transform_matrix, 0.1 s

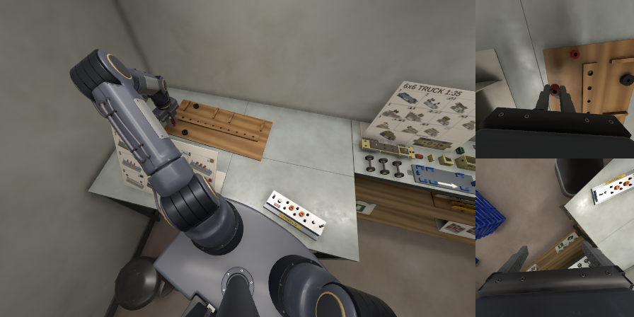R 331 -429 1158, 1 0 -100, 29 96 0, 110. L 324 631 865, 0 0 -100, 100 8 0, 19. Base. Head 35 61. Camera 25 38 1577, 39 27 -88, 57 -82 0
right matrix: -0.956 0.294 0.006 0.331 0.294 0.956 -0.003 -0.429 -0.006 -0.001 -1.000 1.158; gripper: 0.110
left matrix: -0.081 0.997 -0.002 0.324 0.997 0.081 0.002 0.631 0.002 -0.001 -1.000 0.865; gripper: 0.019
base: 0.000 0.000 0.000
head: 0.603 1.073

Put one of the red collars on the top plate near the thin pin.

right matrix: -0.956 0.294 0.006 0.331 0.294 0.956 -0.002 -0.429 -0.006 0.000 -1.000 1.158
left matrix: -0.080 0.997 -0.003 0.331 0.997 0.080 -0.002 0.591 -0.001 -0.003 -1.000 0.896; gripper: 0.000
head: 0.601 1.071
